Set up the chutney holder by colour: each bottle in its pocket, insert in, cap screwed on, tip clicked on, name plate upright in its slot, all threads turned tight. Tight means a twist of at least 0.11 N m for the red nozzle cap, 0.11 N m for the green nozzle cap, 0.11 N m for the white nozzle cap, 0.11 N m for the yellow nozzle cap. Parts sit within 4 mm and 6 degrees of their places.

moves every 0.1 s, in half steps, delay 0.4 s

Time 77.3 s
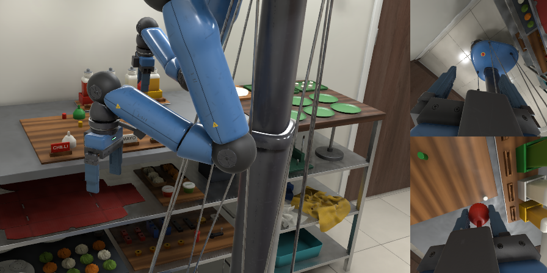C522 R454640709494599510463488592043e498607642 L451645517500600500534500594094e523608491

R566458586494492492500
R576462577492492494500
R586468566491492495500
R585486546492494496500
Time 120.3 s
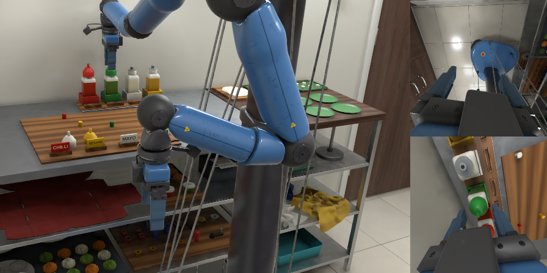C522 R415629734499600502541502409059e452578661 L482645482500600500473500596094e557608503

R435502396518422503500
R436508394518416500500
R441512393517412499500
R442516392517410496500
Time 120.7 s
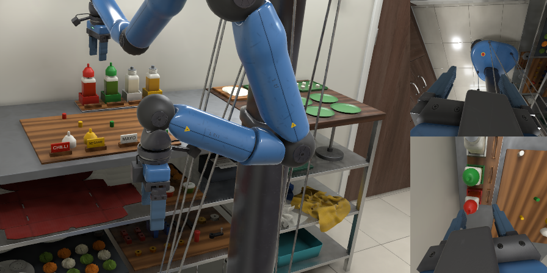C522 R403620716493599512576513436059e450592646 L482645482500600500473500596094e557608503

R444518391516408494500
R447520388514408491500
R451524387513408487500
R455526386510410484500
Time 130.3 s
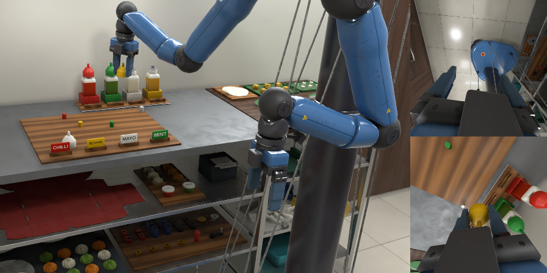C522 R434630713494600504407493535042e494597660 L545645509500600500462500593094e617608538

R558478605496494495500
R562488597497496497500
R554512578499496498500
R539534553499496498500
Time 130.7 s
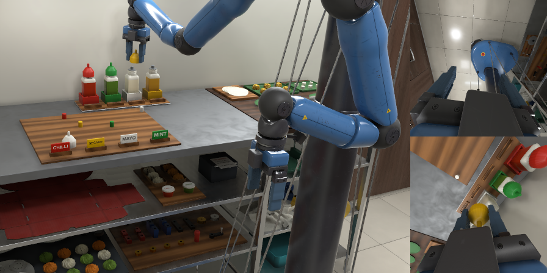C522 R444623738498600502404497529042e494585676 L545645509500600500462500593094e617608538

R522544526
R506540508
R499526498
hold
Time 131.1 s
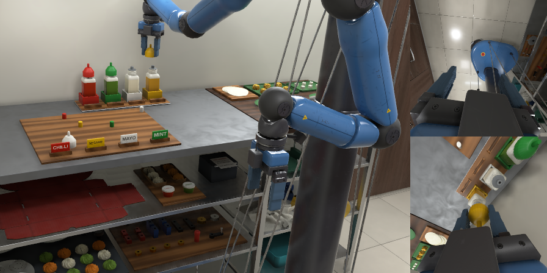C522 R456625755500600499403500526042e497575688 L545645509500600500462500593094e617608538

hold
hold
R502506499
R502516499
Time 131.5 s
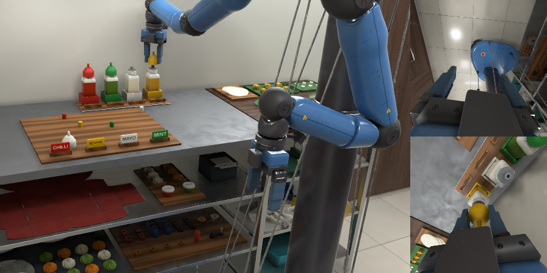C522 R456631756500600499403500526042e498575688 L545645509500600500462500593094e617608538

R502524499
R500526500
R500522500
R500518500
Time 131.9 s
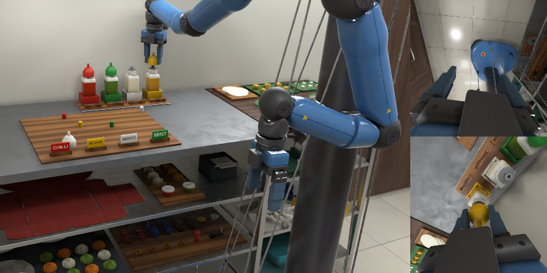C522 R457632756500600500403500526042e498575688 L545645509500600500462500593094e617608538

R500512500
R500506500502504499500
R500502500501526502500
R500502500501552502500
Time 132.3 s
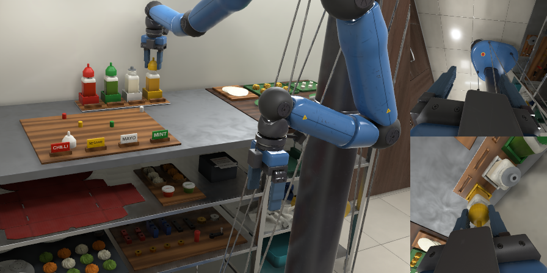C522 R457638756500600499403500526042e498575688 L545645509500600500462500593094e617608538

R500502500500578500500
R499502498500598500500
R499502498500604500500
R500502500500606500500
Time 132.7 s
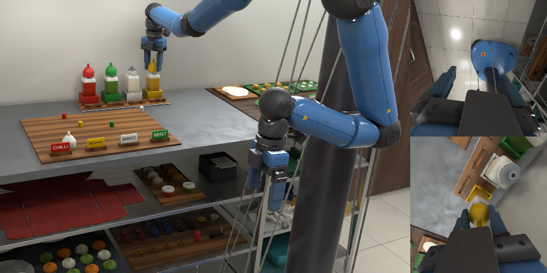C522 R457638756499600500410500544042e498576688 L545645508500600500462500593094e617608538

R500502500500606500500
R502502499499606498500
R502502499499606498500
R500502497500606500500
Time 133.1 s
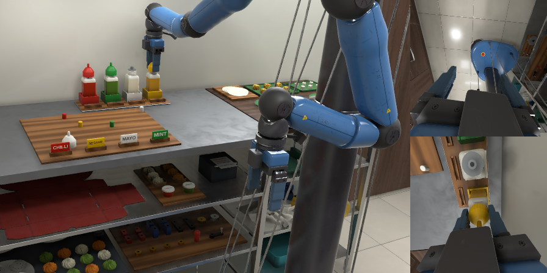C522 R457638756500600501467499594042e498576687 L545645509500600500462500593094e617608538

R500502497500604500500
R500502497498604501500
R500502497498606501500
R500502497497606500500
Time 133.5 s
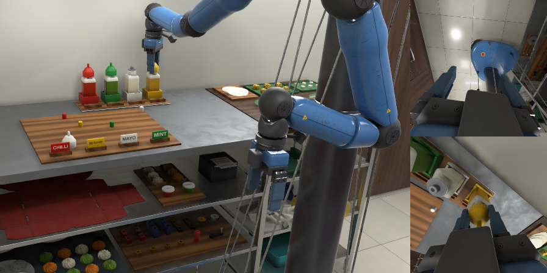C522 R457638756500600501545499589042e498576687 L545645509500600500462500593094e617608538

R500502497497606500500
R499502498500606500500
R499502498500606500500
R500502500498606501500
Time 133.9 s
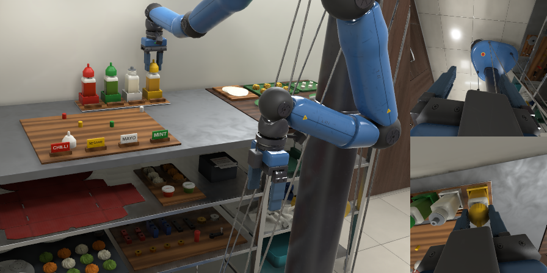C522 R457638756500600501595500530042e498576687 L545645509500600500462500593094e617608538

R500502500498606501500
R500502500500606500500
R499502498500606500500
R500502497500602500500
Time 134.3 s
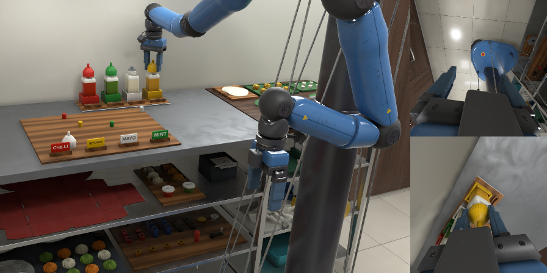C522 R457639756500600500588500452042e498576688 L545645508500600500462500593094e617608538

R500502497500586500500
R500502500498566501500
R500502500498538501500
hold
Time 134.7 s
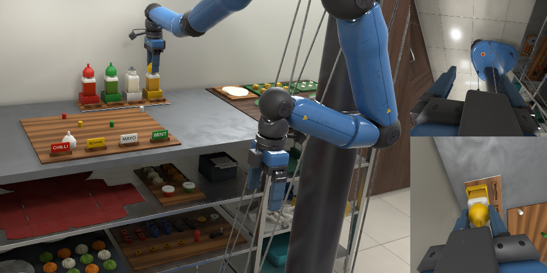C522 R457639756500600500527500404042e498576687 L545645509500600500462500593094e617608538

R499502498500502500500
hold
hold
R499502498499498498513
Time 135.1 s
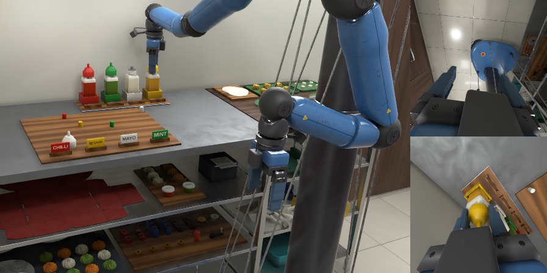C522 R457639756500600500495500400042e498576688 L545645508500600500462500593094e617608538

hold
hold
hold
hold
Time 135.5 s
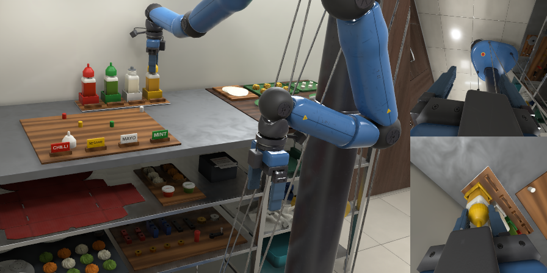C522 R457639756500600500495500400042e498576687 L545645508500600500462500593094e617608538

hold
R501498502500496500500
R501498502500472500500
R500498500500442500500
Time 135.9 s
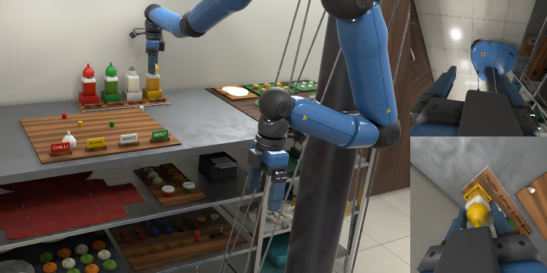C522 R456639756500600500495500400055e498576687 L545645509500600500462500593094e617608538

R500500500500416500500
R500500500500400500500
R502500499500394500500
R502500499500392500500
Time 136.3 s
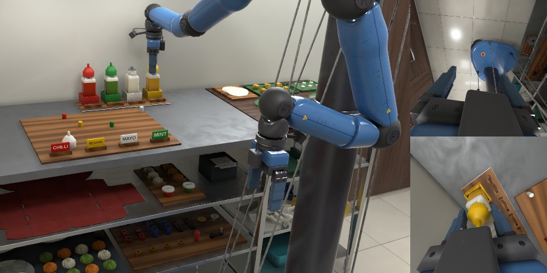C522 R457639756500600500518500402055e498575688 L545645509500600500462500593094e617608538

R500498500500390500500
R500498500500390500500
R500500500500392500500
R500500500499392498500
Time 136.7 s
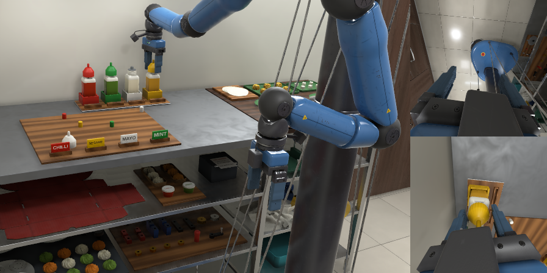C522 R457639756500600500582500443055e498576687 L545645509500600500462500593094e617608538

R500498500499392498500
R500498500500390500500
R500500500500390500500
R500500500500394500500
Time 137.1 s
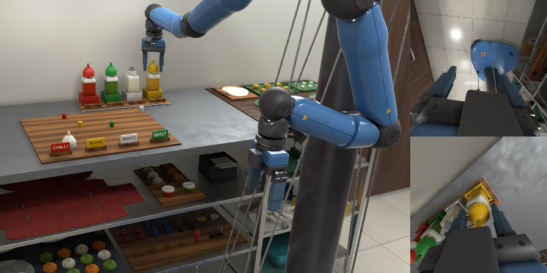C522 R457639756500600500597500523055e498576688 L545645509500600500462500593094e617608538

R500500500500408500500
R500500500500430500500
R500500500500460500500
hold
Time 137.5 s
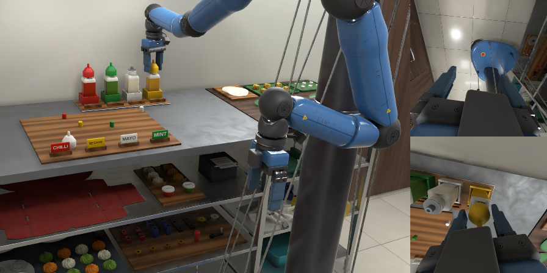C522 R457639756500600500549500587055e498576688 L545645509500600500462500593094e617608538

hold
R502498499500500500484
hold
R500500500
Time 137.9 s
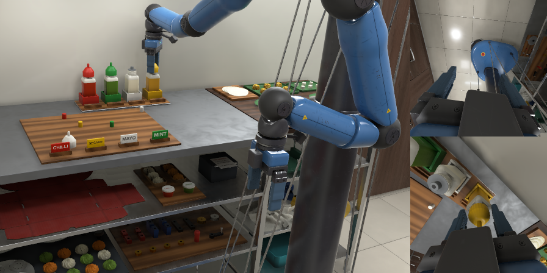C522 R457639756500600500518500598055e498576688 L545645509500600500462500593094e617608538

hold
hold
hold
R500498500500504500500
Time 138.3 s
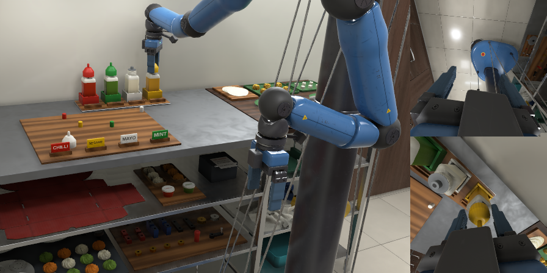C522 R457639756500600500518500598055e498576687 L545645509500600500462500593094e617608538

R500498500500526500500
R500498500500552500500
R499498498500576500500
R500498497500592500500
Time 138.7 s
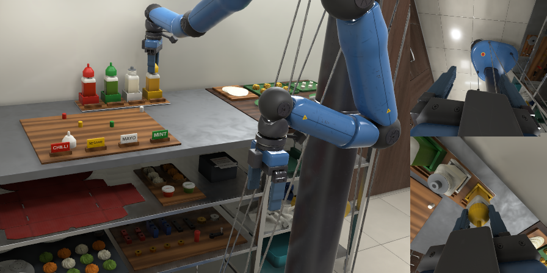C522 R457639756500600500519500598043e498576688 L545645509500600500462500593094e617608538

R500500497500598500500
R502500499500600500500
R502500499498602501500
R502500499498602501500
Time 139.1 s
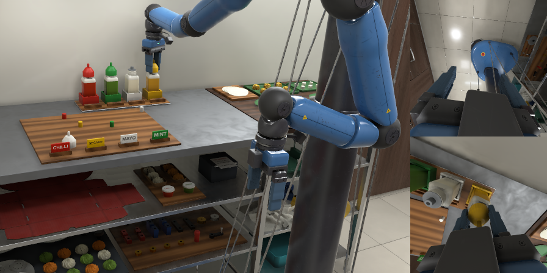C522 R457639756500600500566499575043e498576687 L545645509500600500462500593094e617608538

R500500497500600500500
R500498497499600498500
R500500497499600498500
R502500499500602500500
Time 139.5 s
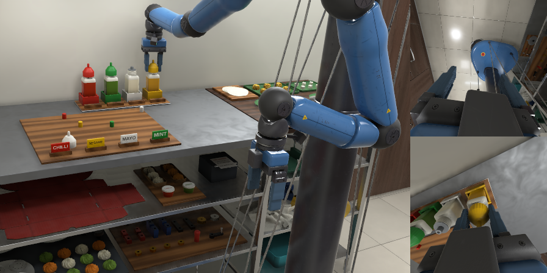C522 R457639756500600500600500507043e498576688 L545645509500600500462500593094e617608538

R502500499500602500500
R502500499499598498500
R502498499499582498500
R502498499499564498500
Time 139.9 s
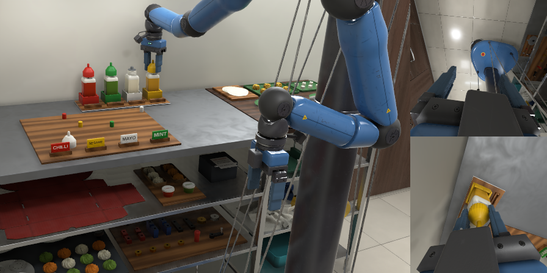C522 R456639756500600500577500436043e498576687 L545645509500600500462500593094e617608538

R500498497500536500500
R500498497500512500500
hold
hold
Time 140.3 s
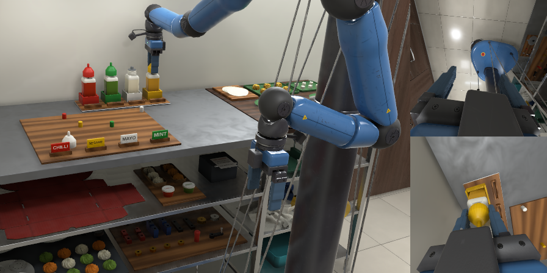C522 R456640756500600500525500403043e498576688 L545645509500600500462500593094e617608538

R502498499497500500513
hold
hold
hold
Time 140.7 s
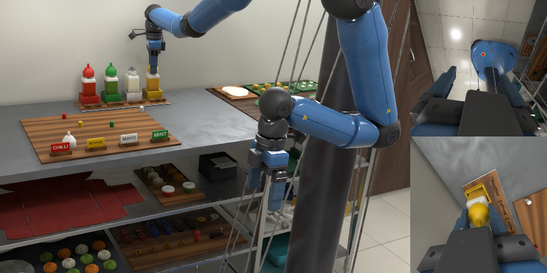C522 R457640756500600501519501402043e498576687 L545645509500600500462500593094e617608538

hold
hold
R500500500500478500500
R500500500500442500500
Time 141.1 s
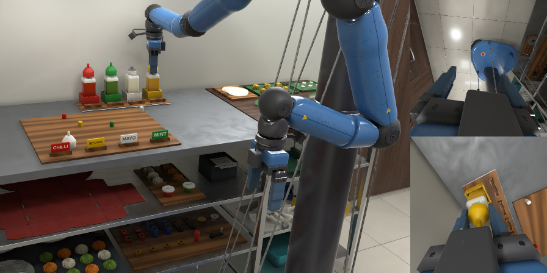C522 R457640756500600500519500402056e498575688 L545645509500600500462500593094e617608538

R500500500500414500500
R500500500500400500500
R500500500500394500500
R500498500500392500500
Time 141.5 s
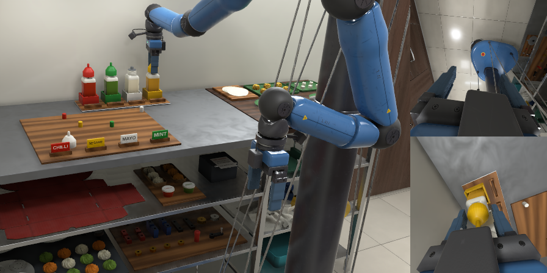C522 R457639756500600500539500408056e498575688 L545645509500600500462500593094e617608538

R500498500500390500500
R500500500500390500500
R502500499500390500500
R502500499500392500500
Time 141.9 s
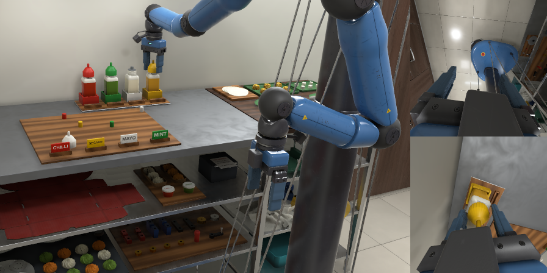C522 R457639756500600500593500463056e498575688 L545645509500600500462500593094e617608538

R500500500500392500500
R500498500500392500500
R500498500500396500500
R500500500500402500500
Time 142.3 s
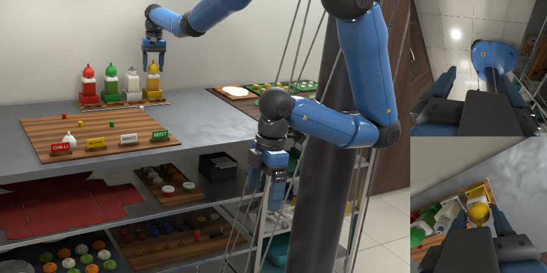C522 R457640756500600500590500544056e498576687 L545645509500600500462500593094e617608538

R500500500500428500500
R500498500500466500500
hold
hold
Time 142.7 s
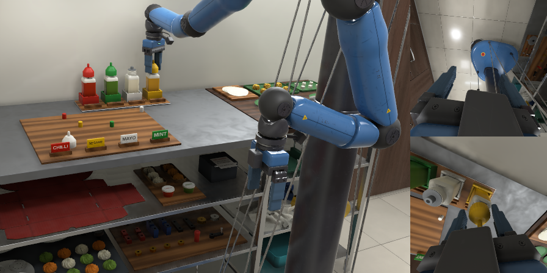C522 R457640756500600500532500595056e498576688 L545645509500600500462500593094e617608538

R500500500500502500484
hold
hold
hold
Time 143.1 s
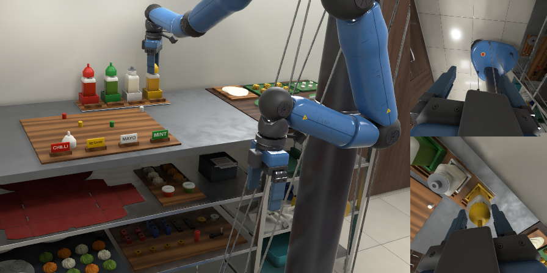C522 R457639756500600500517500598056e498576688 L545645509500600500462500593094e617608538

hold
hold
R500500500500514500500
R500500500500538500496
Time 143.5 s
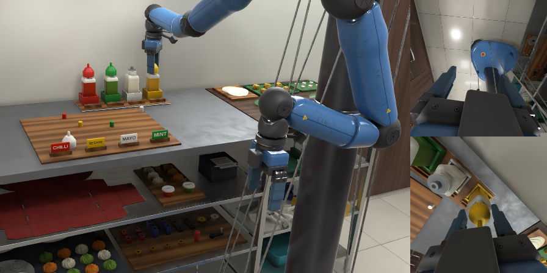C522 R457639756500600500518500598043e498576688 L545645509500600500462500593094e617608538

R500500500500564500500
R500500500500584500500
R502500499500596500500
R502498499500600500500
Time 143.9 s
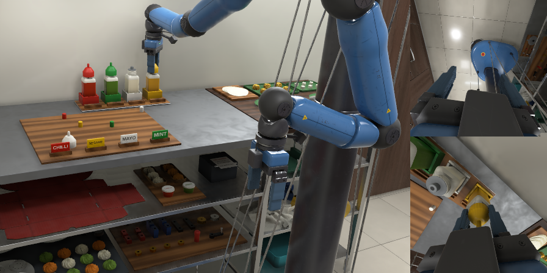C522 R457639756500600500531500595043e498575688 L545645509500600500462500593094e617608538

R502498499500602500500
R500498500500600500500
R500498497499600498500
R500498497499602498500
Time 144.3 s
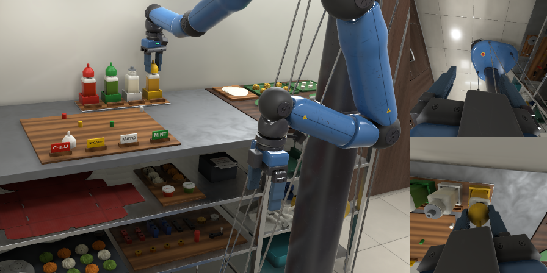C522 R457640756500600500585500553043e498576688 L545645509500600500462500593094e617608538

R502498499500602500500
R502498499500600500500
R502498499499600498500
R502498499499602498500
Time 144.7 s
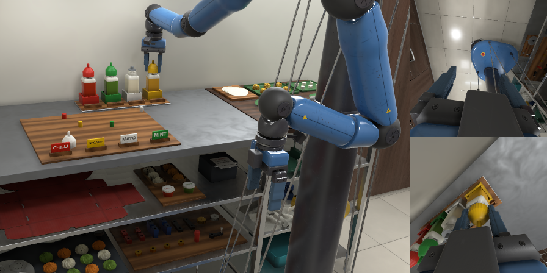C522 R456640756500600500598500479043e498576688 L545645509500600500462500593094e617608538

R502498499499592498500
R502498499499576498500
R502498499500552500500
R502498496500526500500
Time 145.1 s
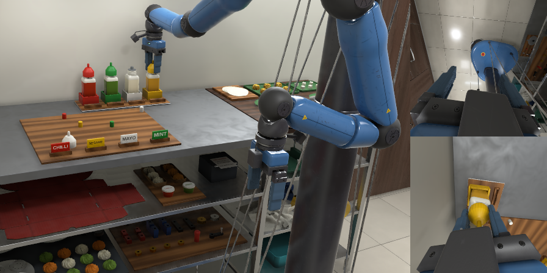C522 R456640756500600500556500417043e498576688 L545645509500600500462500593094e617608538

hold
hold
R503500497499490498500
R503500497499482498516
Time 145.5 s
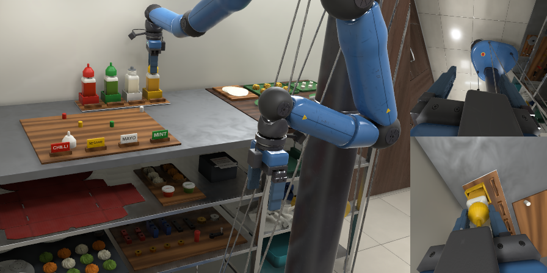C522 R456640756500600500520500402043e498576688 L545645509500600500462500593094e617608538

R503500497500486500500
R502500499500494500500
hold
hold
